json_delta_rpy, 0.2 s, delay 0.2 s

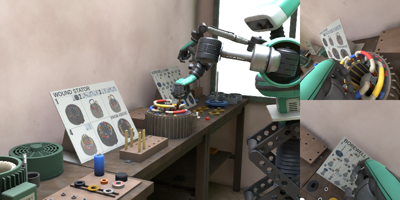R 501 -473 1064, -12 3 -99, 96 -26 -12, 12, tips 18 28 107, 17 67 107, 7 43 74, -10 40 65, -22 39 59. L 491 -68 915, 9 8 -99, -83 -54 -12, 0, tips 18 -37 106, 19 -52 108, 7 -45 64, -10 -42 57, -22 -41 52. Base. Camera 260 1711 1250, 21 -96 -18, -98 -21 1

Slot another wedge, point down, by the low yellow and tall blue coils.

{"right": {"grip": 0.13}, "left": {"position": {"x": 0.1, "y": 0.4, "z": -1.3}, "thumb": {"thumb_x": -0.1, "thumb_y": 2.7, "thumb_z": 0.6}, "index": {"index_x": -0.2, "index_y": -3.5, "index_z": 0.8}}}
